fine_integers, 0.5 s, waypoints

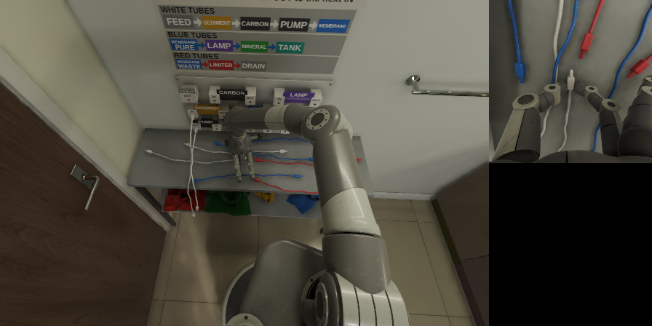R 555 418 804, 3 -5 -100, -85 -52 0, 10, tips 0 -18 176, 30 125 157, 0 16 178, -30 124 157. Base. Head 22 60. Camera 1 181 1779, 47 19 -86, 37 -93 0
55512,41810,80441,27142,-15193,751,1046,0,-1825,17617,3034,12485,15689,0,1551,17841,-3035,12424,15732,0,0,0,3825,10435

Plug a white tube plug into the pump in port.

55256,41862,80393,26430,-11038,2942,0,0,-1021,17261,3034,10910,16894,0,343,17290,-3034,10976,16883,18,0,-6,3818,10435
